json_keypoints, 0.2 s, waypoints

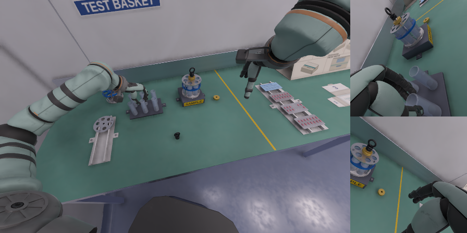R 527 -99 230, 0 0 -100, 100 0 0, 81, tips 13 -10 103, 18 89 104, 3 90 105. L 526 286 86, 0 0 -100, -86 51 0, 18, tips 13 -23 104, 18 -54 105, 3 -54 105. Base. Camera 197 22 464, 57 19 -80, 24 -97 -6
{"right": {"points": [527.7, -99.1, 349.8, 477.1, -99.1, 229.9, 577.7, -99.2, 229.7], "thumb": [12.6, -10.3, 103.3], "index": [17.8, 89.0, 104.3], "middle": [3.4, 89.6, 105.3]}, "left": {"points": [526.1, 285.8, 205.6, 509.6, 295.3, 85.6, 542.6, 275.8, 85.7], "thumb": [12.7, -22.9, 104.3], "index": [17.8, -53.7, 105.5], "middle": [3.0, -54.1, 105.5]}, "base": [0.0, 0.0, 0.000]}

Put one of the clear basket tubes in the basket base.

{"right": {"points": [527.6, -99.0, 349.8, 477.1, -98.9, 230.0, 577.7, -99.1, 229.7]}, "left": {"points": [526.3, 286.2, 210.3, 516.0, 292.1, 90.3, 536.6, 279.9, 90.4], "thumb": [13.7, -33.8, 101.6], "index": [17.9, -46.9, 103.7], "middle": [3.2, -50.2, 104.2]}, "base": [0.0, 0.1, 0.000]}
